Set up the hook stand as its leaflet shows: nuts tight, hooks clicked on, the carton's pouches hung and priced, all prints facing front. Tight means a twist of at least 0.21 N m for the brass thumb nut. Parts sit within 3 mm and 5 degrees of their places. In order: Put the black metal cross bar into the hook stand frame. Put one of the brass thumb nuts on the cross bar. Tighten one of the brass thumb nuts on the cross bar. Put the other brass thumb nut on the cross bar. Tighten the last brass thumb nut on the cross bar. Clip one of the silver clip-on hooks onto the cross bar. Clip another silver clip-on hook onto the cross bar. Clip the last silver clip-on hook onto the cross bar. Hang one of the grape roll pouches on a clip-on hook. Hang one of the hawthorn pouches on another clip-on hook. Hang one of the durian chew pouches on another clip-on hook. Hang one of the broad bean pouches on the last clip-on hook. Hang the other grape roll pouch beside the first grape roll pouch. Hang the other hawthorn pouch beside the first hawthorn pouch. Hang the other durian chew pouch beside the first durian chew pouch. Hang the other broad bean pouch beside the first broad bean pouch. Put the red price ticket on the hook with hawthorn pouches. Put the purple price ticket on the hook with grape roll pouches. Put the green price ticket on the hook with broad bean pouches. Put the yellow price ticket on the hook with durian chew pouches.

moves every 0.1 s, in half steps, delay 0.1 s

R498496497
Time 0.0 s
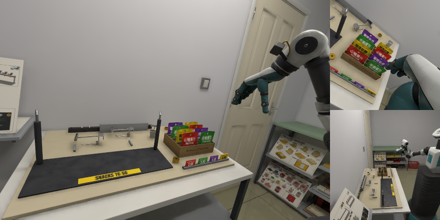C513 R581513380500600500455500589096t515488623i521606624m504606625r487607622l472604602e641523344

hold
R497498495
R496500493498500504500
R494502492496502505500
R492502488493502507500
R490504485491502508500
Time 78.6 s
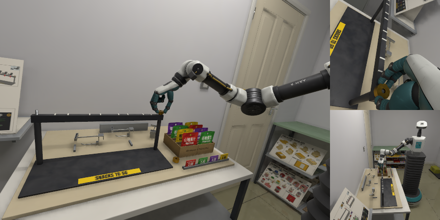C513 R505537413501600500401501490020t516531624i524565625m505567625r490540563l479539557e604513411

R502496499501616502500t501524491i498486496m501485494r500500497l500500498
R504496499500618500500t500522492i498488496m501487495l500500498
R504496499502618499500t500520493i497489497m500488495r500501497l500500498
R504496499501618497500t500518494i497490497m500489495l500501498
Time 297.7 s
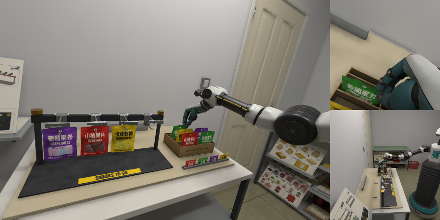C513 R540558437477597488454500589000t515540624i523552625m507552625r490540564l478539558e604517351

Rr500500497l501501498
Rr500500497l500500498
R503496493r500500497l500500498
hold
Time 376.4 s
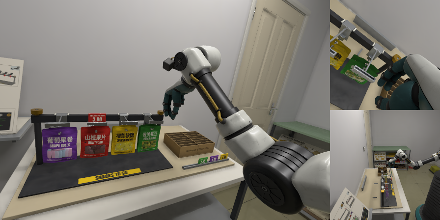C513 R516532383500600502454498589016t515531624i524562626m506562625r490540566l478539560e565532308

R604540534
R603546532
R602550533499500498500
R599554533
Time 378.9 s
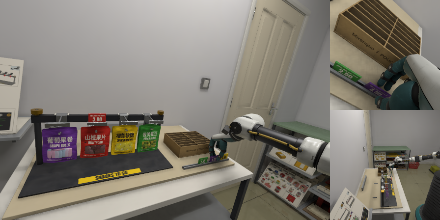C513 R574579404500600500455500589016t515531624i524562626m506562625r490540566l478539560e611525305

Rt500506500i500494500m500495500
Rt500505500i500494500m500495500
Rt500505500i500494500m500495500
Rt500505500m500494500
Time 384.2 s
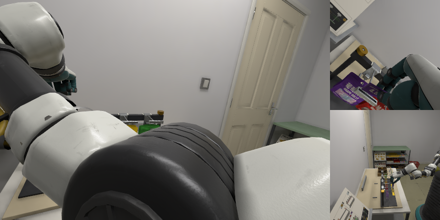C513 R435529348503595530452475584000t515541624i523553626m506554625r489543556l478542551e506516269

R504502495503502505500
R502502496
R501502497
R501502497
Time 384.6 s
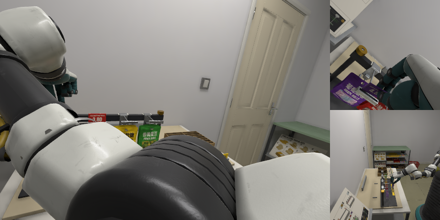C513 R435530347500595531454473584000t515541624i523553626m506554625r489543556l478542551e507519268

R502504496
R503504493
R501502494496500498500
R498500497492500496500
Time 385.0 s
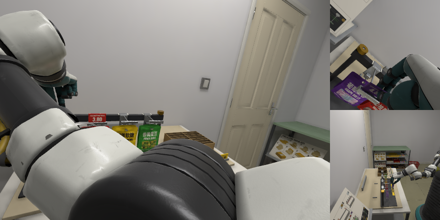C513 R435531347500595531454472584000t515541624i523553626m506554625r489543556l478542551e507519268

R493498500489502495500
R493500500486502497500t502516494
R498500501482500502500
R503502505480498506500
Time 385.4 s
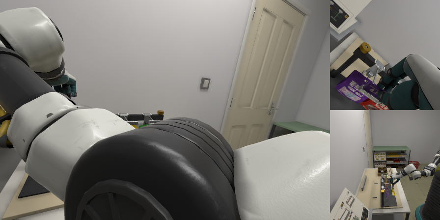C513 R434532348503597524454480586000t515541624i523553626m506554625r489543556l478542551e506514270

R504504507479500509500
R504502507479500509500
R503500505484500508500
R502498503491500504500
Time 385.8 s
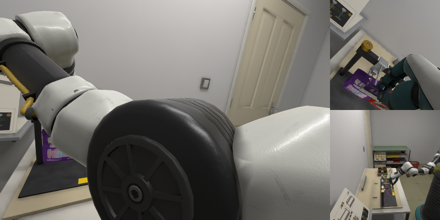C513 R435533349498599510454490588000t514540624i523553626m506554625r489543556l478542551e507511275

hold
hold
hold
Rt501508497i499495498m500496498
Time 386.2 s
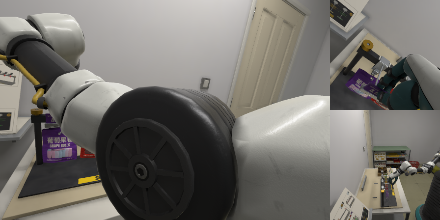C513 R435533349496600506454493589000t514540624i523553626m506554625r489543556l478542551e507509276

Rt499500500i500499500m500499500
Rt500498500i500502500m500502500
Rt500496500i500504500m500505500
Rt501495500i500508500m500506500r500499502l500499501
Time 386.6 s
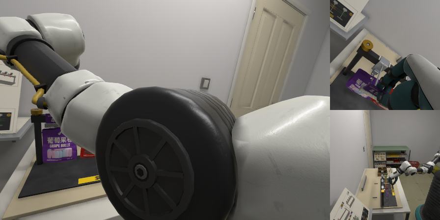C513 R435533349496600506454493589000t514539624i523554626m506554625r489543556l478542551e507509276

Ri500506500m500504500r501497503l501498505
Rt501498500i501503500r500498506l500499503
Rr500499504l501498503
Rl501498503
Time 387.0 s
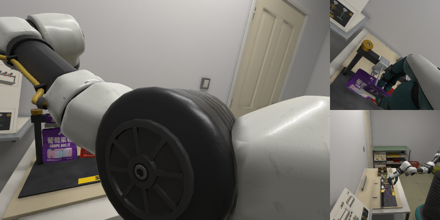C513 R435533349496600506454493589012t515534624i523561626m506560625r490540559l478540555e507509276

Rr500500502
Rr500500502
Rr500500502l500500502
Rr500500502
R502494496r500500502
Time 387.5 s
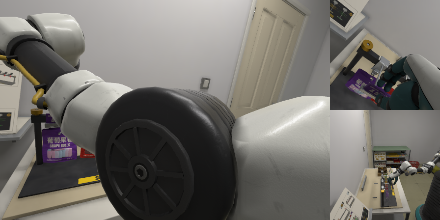C513 R435533349496600506454493589011t515534624i524561626m506560625r490540563l479538558e507509276

R505476497r500500502l500501501
R513458498t500497500i500502499m500503500
R545446506
R578448513
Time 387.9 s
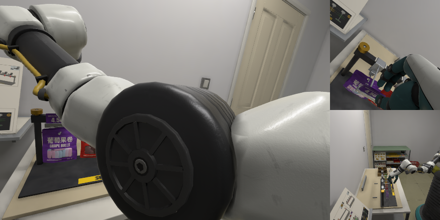C513 R436528350496600506454493589014t515532624i524561625m506561625r490540566l478539560e507509277

R603458520497500499500
R609468523
R615480529
R612492531498500497500
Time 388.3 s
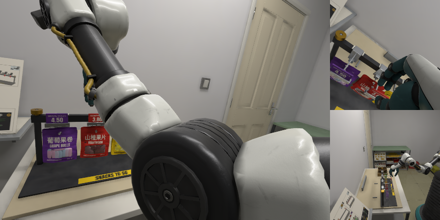C513 R457521354496600505455493589017t515531624i524562625m506563625r490540566l478539560e514518281

R612502534
R611510536
R609518538497500499500
R609524538496500498500
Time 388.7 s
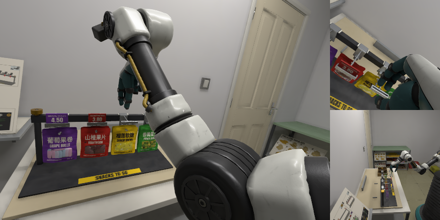C513 R479522362497600504455495589017t515531624i524562625m506563625r490540566l478539560e526527290

R608532539
R603536539
R602542540
R600544539499500498500
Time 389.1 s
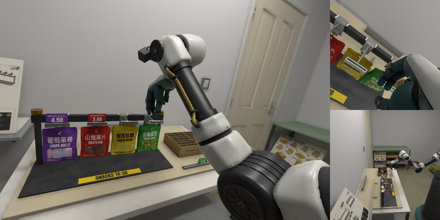C513 R498529370498600503454497589017t515531624i524562625m506563625r490540566l478539560e546534300

R598548538
R593550539
R592556537497500499500
R592558537
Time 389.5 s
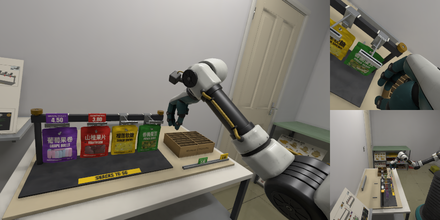C513 R521541379499600502454498589017t515531624i524562625m506563625r490540566l478539560e573537305

R591560535
R589564536
R588566535500500500500
R585566534
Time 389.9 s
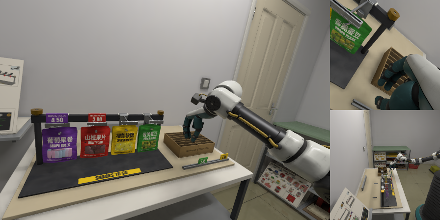C513 R539554387499600501454499589017t515531624i524562625m506563625r490540566l478539560e597532306

R582566532499500498500
R575564529
R558550522
R539534515
